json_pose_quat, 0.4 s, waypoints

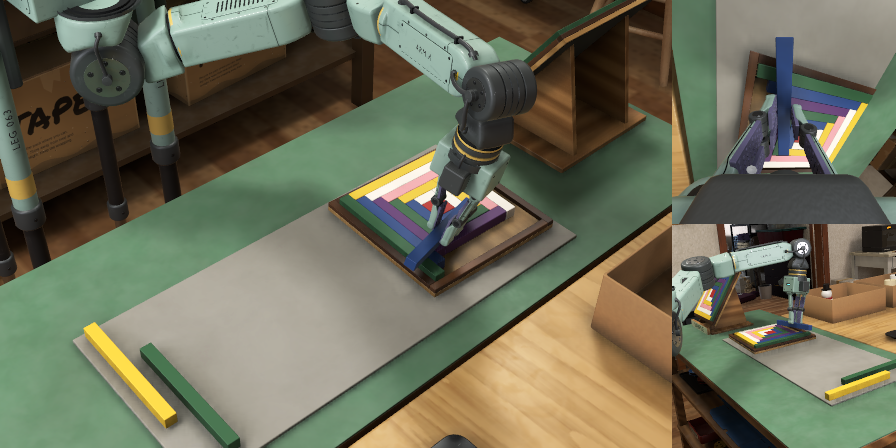R 748 208 879, -21 -6 -98, -95 -22 22, 17. Base. Camera 1419 -580 1769, -57 50 -66, 66 75 0
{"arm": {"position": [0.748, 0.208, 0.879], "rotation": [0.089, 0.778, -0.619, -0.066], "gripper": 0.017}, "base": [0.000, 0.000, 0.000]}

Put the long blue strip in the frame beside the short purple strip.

{"arm": {"position": [0.770, 0.271, 0.874], "rotation": [0.090, 0.695, -0.708, -0.091], "gripper": 0.011}}
